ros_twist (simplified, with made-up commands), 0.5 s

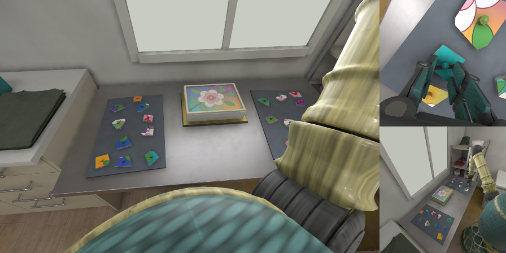R 171 -768 821, -1 -1 -100, 99 -11 -1, 31. Base. Head -32 50. Camera 116 -41 1430, 55 -34 -77, -52 -85 0

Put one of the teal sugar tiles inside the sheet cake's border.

twist: {linear: {x: 0.000, y: -0.001, z: 0.001}, angular: {x: 0.00, y: 0.00, z: 0.00}}
gripper: {position: 0.009}
cmd_vel: {linear: {x: 0.000, y: 0.000}, angular: {z: 0.000}}
head: {pan: 0.00, tilt: 0.00}
